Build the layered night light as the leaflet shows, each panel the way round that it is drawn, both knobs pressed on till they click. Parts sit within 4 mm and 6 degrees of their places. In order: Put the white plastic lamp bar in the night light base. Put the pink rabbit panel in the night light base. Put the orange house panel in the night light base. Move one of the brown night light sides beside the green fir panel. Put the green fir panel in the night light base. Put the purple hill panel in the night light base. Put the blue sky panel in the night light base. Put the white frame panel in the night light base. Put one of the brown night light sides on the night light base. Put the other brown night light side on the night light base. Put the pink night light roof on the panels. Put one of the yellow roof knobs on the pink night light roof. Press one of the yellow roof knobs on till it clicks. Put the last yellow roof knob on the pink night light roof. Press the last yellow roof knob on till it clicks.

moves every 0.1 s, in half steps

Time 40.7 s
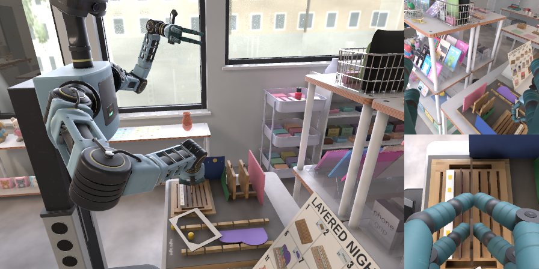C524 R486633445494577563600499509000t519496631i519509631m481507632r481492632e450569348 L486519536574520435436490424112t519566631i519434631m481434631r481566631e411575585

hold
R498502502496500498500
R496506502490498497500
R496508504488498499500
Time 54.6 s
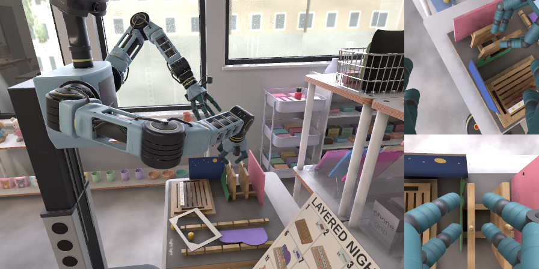C524 R524621461495586551599499510021t519481631i519518631m481519631r481481631e475566376 L505589493552580470460491409112t519566631i519434631m481434631r481566631e432507559

R496530500
R496534500
R496534500498502500500
R498532498
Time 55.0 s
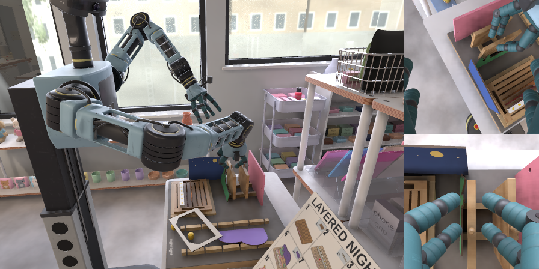C524 R523626461495587550599500510021t519481631i519518631m481519631r481481631e475568377 L505589493552580470460491409112t519566631i519434631m481434631r481566631e432507559

R498520498
hold
hold
Rt500505500i500496500m500495500r500505500
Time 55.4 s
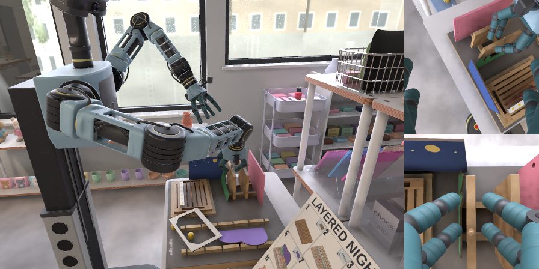C524 R524629461496587549600500509021t519481631i519518631m481519631r481481631e474569377 L505589493552580470460491409112t519566631i519434631m481434631r481566631e432507559

hold
R498500500t500505500i500496500m500495500r500505500
Rt500505500i500496500m500495500r500505500
Rt500505500i500496500m500495500r500505500
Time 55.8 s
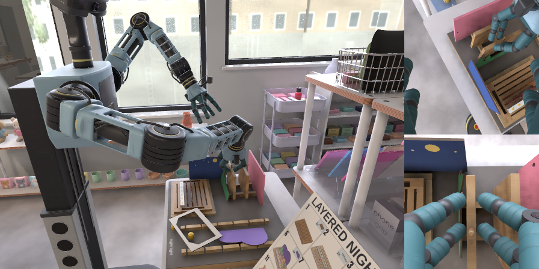C524 R524629461496587549600500509010t519488631i519514631m481513631r481487631e474569378 L505589493552580470460491409112t519566631i519434631m481434631r481566631e432507559

Rt500505500i500496500m500495500r500505500
Rt500505500i500496500m500499500r500500499
Rt500505500i500496500r500500499
R498498500i500496500m500500499
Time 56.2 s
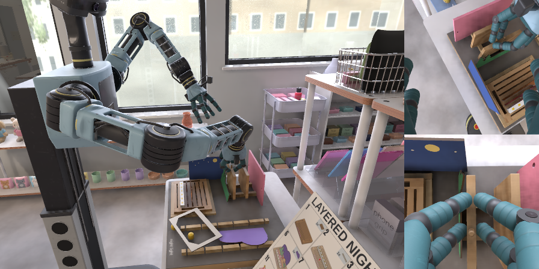C524 R524629461496587549600500509001t519493631i519510631m481512632r481488631e474569378 L505589493552580470460491409112t519566631i519434631m481434631r481566631e432507559

R498492500i500495500
R496482500i500499500m500497499
R496472500t500503498i500495497m500493497r500505498 L496498500
R496466500i500496497m500493498
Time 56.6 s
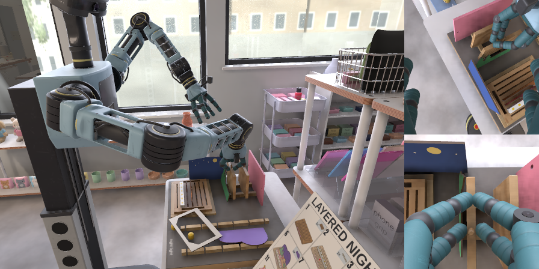C524 R523627461496587549600500509000t519495631i519508631m481511631r481487631e475568377 L505589493552580470460491409112t519566631i519434631m481434631r481566631e432507559

R498454500t500504499i500495498
R498444502t500503499r500504499
R498436502m500497499
R498434502t500503499i500495498
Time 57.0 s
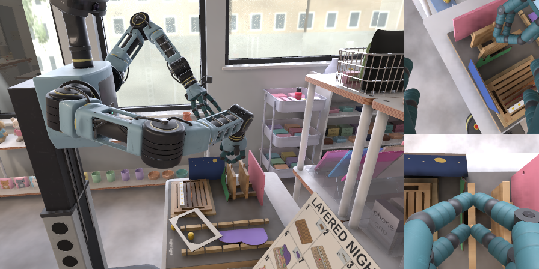C524 R524619461496587549600499509000t519495631i519508631m481506630r481492630e475565376 L505589493552580470460491409112t519566631i519434631m481434631r481566631e432507559

R496442500
R496454500
R498470500
hold
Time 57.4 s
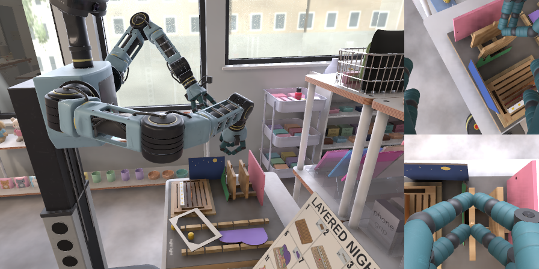C524 R523611461496587549600499509000t519495631i519508631m481506630r481492630e475562376 L505589493552580470460491409112t519566631i519434631m481434631r481566631e432507559

Rm500498500
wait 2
Rm500498499
Rr500502500
R496498502
hold
Rr500502499
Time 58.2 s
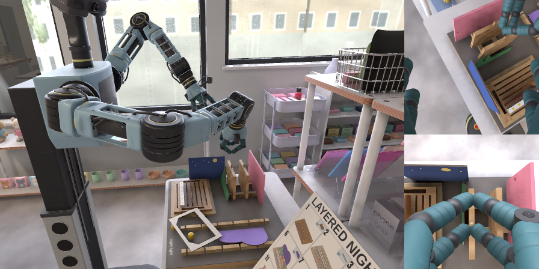C524 R523610461496587549600500509000t519495631i519508631m481506630r481492630e475561376 L505589493552580470460491409112t519566631i519434631m481434631r481566631e432507559

Ri500496498
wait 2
R498498498490500497500t500502498
R498500496478500496500
R499506494466500497500
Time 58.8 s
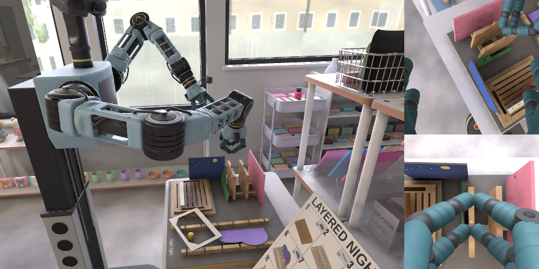C524 R523610461497589545600499510000t519495630i519508631m481506630r481492630e476560377 L505589493552580470460491409112t519566631i519434631m481434631r481566631e432507559

R499514494460500496500t500502499
R497526494454500496500t500498500i500500499m500502500r500499500
R499534494454500494500t500490501i500507500m500508501r500493501
R499548494454500494500t500486500i500512500m500512501r500490501
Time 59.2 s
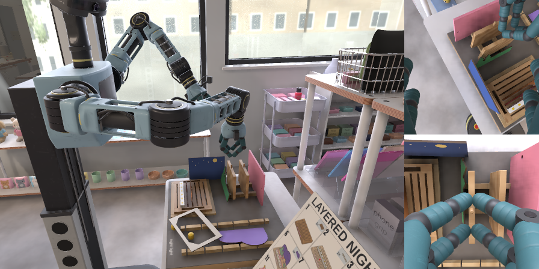C524 R524613459498596526600500510000t519494631i519508630m481507630r481491630e479557385 L505589493552580470460491409112t519566631i519434631m481434631r481566631e432507559

R499556492456500494500i500511501r500491501
R499558494466500495500t500494500
R498552496478500496500i500502500
R498536498488500499500
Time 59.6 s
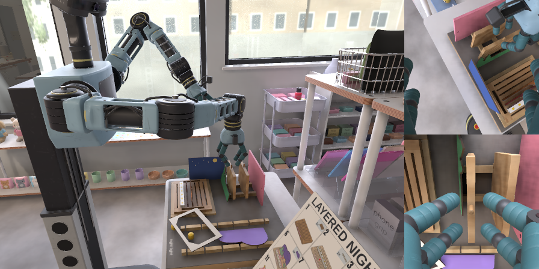C524 R524624458500600503600499510022t519481631i519519631m481518631r481482631e480557394 L505589493552580470460491409112t519566631i519434631m481434631r481566631e432507559

hold
Rt500501500
hold
hold
R496510498
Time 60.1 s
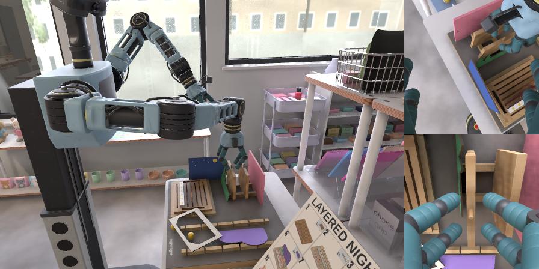C524 R524626458500600500600500510021t519481631i519519631m481518631r481482631e481558395 L505589493552580470460491409112t519566631i519434631m481434631r481566631e432507559

R496520498
R496528498500500498500
R496528498
R496520498
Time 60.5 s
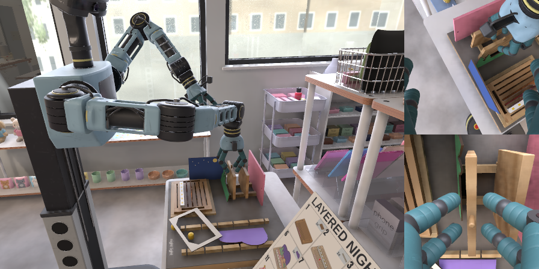C524 R524630458501600500600499510021t519482631i519519631m481518631r481481631e480560395 L505589493552580470460491409112t519566631i519434631m481434631r481566631e432507559

hold
hold
Rt500504500i500496500m500495500r500505500
hold
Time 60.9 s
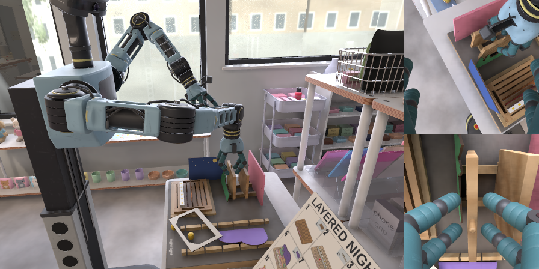C524 R524632458501600500599499510020t519482631i519518631m481517631r481482631e480561395 L505589493552580469460491409112t519566631i519434631m481434631r481566631e432507559

R498500498t500505500i500496500m500495500r500505500
Rt500505500i500496500m500495500r500505500
Rt500505500i500496500m500495500r500505500
Rt500505500i500496500m500495500r500505500
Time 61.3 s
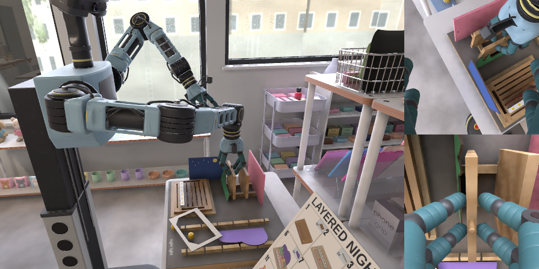C524 R524632457501600500599499510009t519488631i519513631m481512631r481488631e480561395 L505589493552580469460491409112t519566631i519434631m481434631r481566631e432507559

Rt500499500i500496500m500500499r500501500
Rt500505498i500493498m500491497r500508497
Rt500515492i500478488m500476487r500523487
Rt500525486i500467478m500464476r500536476
R498496500t500526484i500464473m500462472r500538471
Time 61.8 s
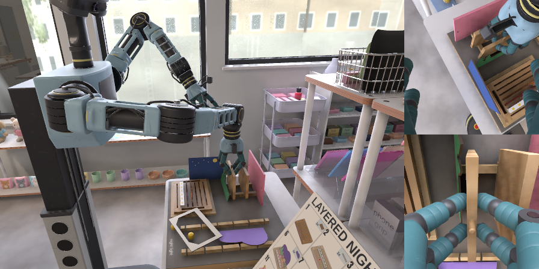C524 R524632457501600500599499510004t519491630i519511630m481510631r481490631e480561395 L505589493552580469460491409112t519566631i519434631m481434631r481566631e432507559

R496490500i500464474
R496480500r500537472
R496472500
R498468500
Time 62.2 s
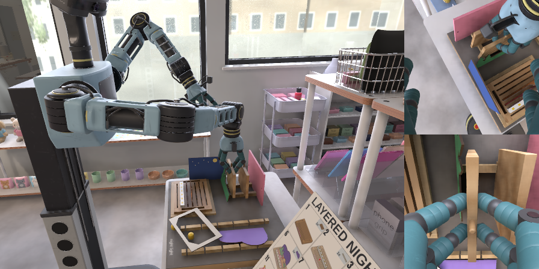C524 R524629457501600500599499510003t519491630i519510630m481510631r481491631e480560395 L505589493552580469460491409112t519566631i519434631m481434631r481566631e432507559

R498476498
hold
hold
hold
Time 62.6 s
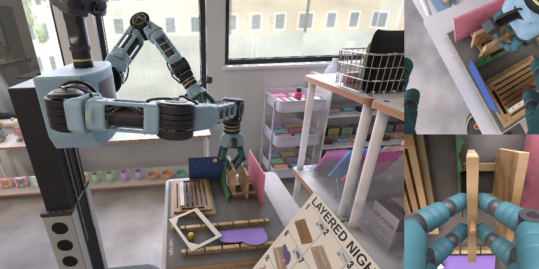C524 R524627457501600500600499510003t519491630i519510630m481510631r481491631e480558395 L505589493552580469460491409112t519566631i519434631m481434631r481566631e432507559

hold
R498484500
R496470500500502500500
R498450498500504500500
R499432494500510500500
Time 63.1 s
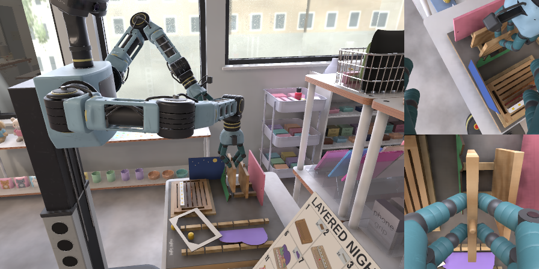C524 R524623457501600500600499509003t519491630i519510630m481510631r481491631e480557394 L505589493552580469460491409112t519566631i519434631m481434631r481566631e432507559

R499408486500524500500
R502388478500540500500
R505386468500558500500e494444481
R506398460500570502500
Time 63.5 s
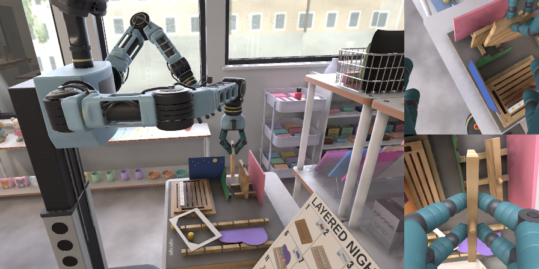C524 R524607454502600500599498490003t519491630i519510630m481510631r481491631e480549391 L505589493552580469460491409112t519566631i519434631m481434631r481566631e432507559

R506418458500578502500
R508438457500582502500
R508460457498584500500t500524486
R508476457498584500500
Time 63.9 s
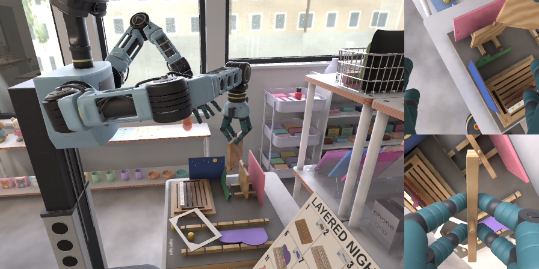C524 R526595448501600500585499447003t519491630i519510630m481510631r481491631e478544387 L505589493552580469460491409112t519566631i519434631m481434631r481566631e432507559

R508492455498584500500
R508506457500582500500
R508526457500582500500
R508548457500580500500
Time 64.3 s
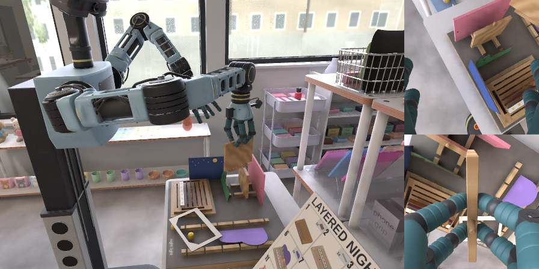C524 R528596440500600499551499414003t519491630i519510630m481510631r481491631e477544383 L505589493552580469460491409112t519566631i519434631m481434631r481566631e432507559

R508580461498574500500
R505608466498564500500
R502622476500544500500e503546494
R499624486500524500500
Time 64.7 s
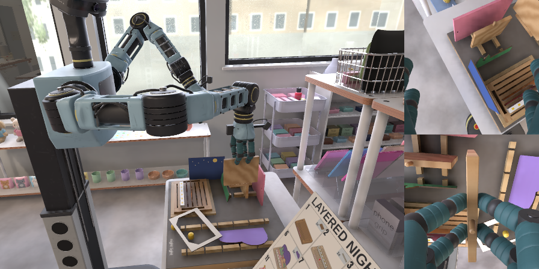C524 R529609435499600499518499402003t519491630i519510630m481510631r481491631e477550380 L505589493552580470460491409112t519566631i519434631m481434631r481566631e432507559

R497604494
R496580498
R496548500
R496522502500500498500
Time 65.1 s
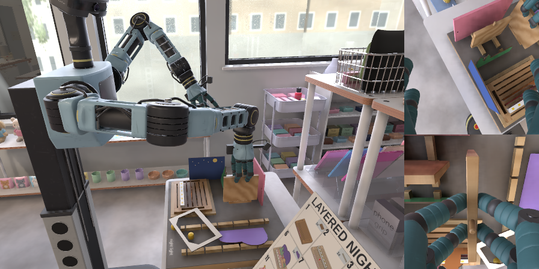C524 R529627434499600499511499401003t519491630i519510630m481510631r481491631e477556380 L505589493552580470460491409112t519566631i519434631m481434631r481566631e432507559

hold
hold
R498498500
hold
R498500500
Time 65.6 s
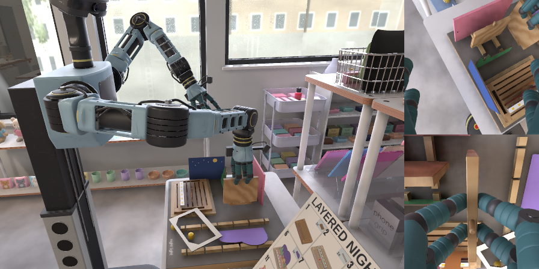C524 R529628434499600499510499401003t519491630i519510630m481510631r481491631e477556380 L505589493552580470460491409112t519566631i519434631m481434631r481566631e432507559

R500506500
R500512500
R500514500
R498516500i500464473m500462472
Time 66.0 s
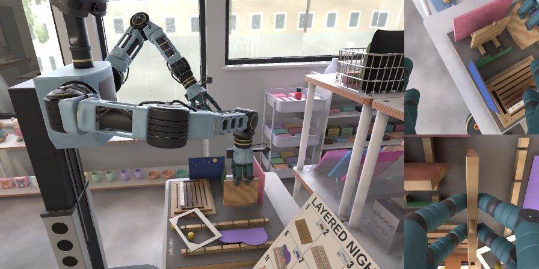C524 R530630434499600499510499401003t519491630i519510630m481510631r481491631e477557381 L505589493552580470460491409112t519566631i519434631m481434631r481566631e432507559

R496516500
R496512500
hold
hold
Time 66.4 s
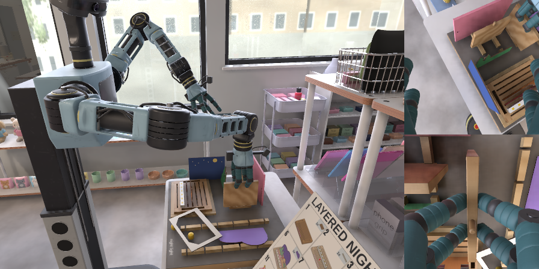C524 R530632434499600499510499401003t519491630i519510630m481510631r481491631e477558381 L505589493552580470460491409112t519566631i519434631m481434631r481566631e432507559

hold
R498500500t500518491i500471482m500470481r500530481
Rt500506497i500489495m500489495r500511495
Rt500499500i500501500m500501500r500499500
Rt500497500i500503500m500503500r500497500
Rt500497500i500504500m500504500r500496500
hold
